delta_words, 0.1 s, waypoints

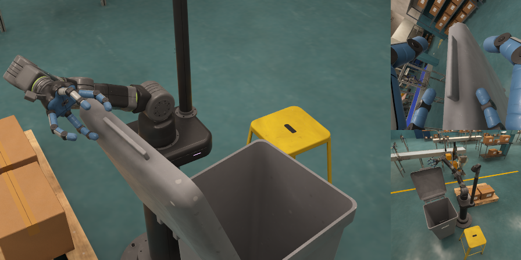R -283 801 1056, 76 17 -62, -2 97 24, 97, tips 0 -57 146, 57 0 147, 0 56 147, -56 0 147. Camera 2183, -2 62 78, 100 4 0

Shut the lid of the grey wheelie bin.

R right 22 down 28 near 13 ccw 1 open 1t500500500i501500500m500500500r500500500
